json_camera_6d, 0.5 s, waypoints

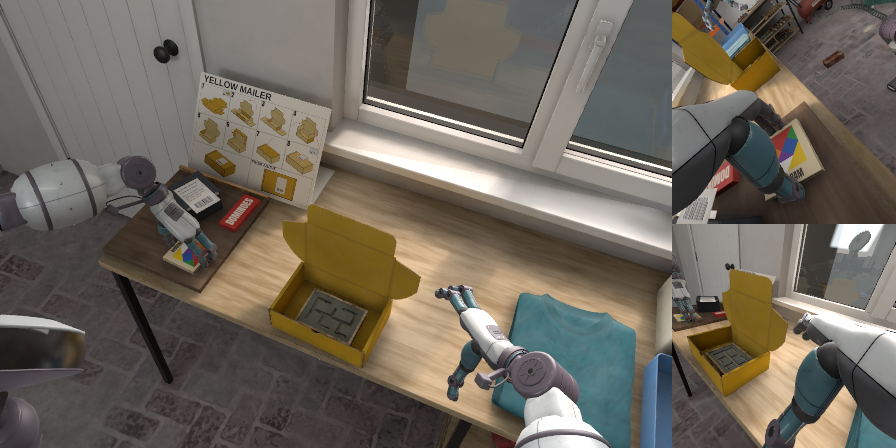R 218 245 1082, -47 41 78, 0 -88 47, 119, tips 21 -45 130, 30 159 131, 5 160 132. L -389 71 1390, -1 61 79, -88 -38 29, 95, tips 22 0 154, 30 -116 155, 6 -116 155. Base. Camera 1895, 3 -67 -75
{"right": {"position": [0.218, 0.245, 1.082], "rotation": [-0.880, -0.224, -0.419, 0.003, -0.884, 0.467], "gripper": 0.119, "thumb": [0.021, -0.045, 0.130], "index": [0.030, 0.159, 0.131], "middle": [0.005, 0.160, 0.132]}, "left": {"position": [-0.389, 0.071, 1.390], "rotation": [-0.477, 0.694, -0.539, -0.879, -0.382, 0.285], "gripper": 0.095, "thumb": [0.022, 0.000, 0.154], "index": [0.030, -0.116, 0.155], "middle": [0.006, -0.116, 0.155]}, "base": [0.000, 0.000, 0.000]}

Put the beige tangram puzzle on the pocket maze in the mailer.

{"right": {"position": [0.218, 0.245, 1.082], "rotation": [-0.880, -0.223, -0.419, 0.003, -0.884, 0.467], "gripper": 0.119, "thumb": [0.021, -0.045, 0.130], "index": [0.030, 0.159, 0.131], "middle": [0.005, 0.161, 0.132]}, "left": {"position": [-0.378, 0.018, 1.324], "rotation": [-0.478, 0.695, -0.537, -0.878, -0.388, 0.280], "gripper": 0.080, "thumb": [0.021, -0.016, 0.155], "index": [0.029, -0.103, 0.155], "middle": [0.006, -0.110, 0.155]}, "base": [0.000, 0.000, 0.000]}
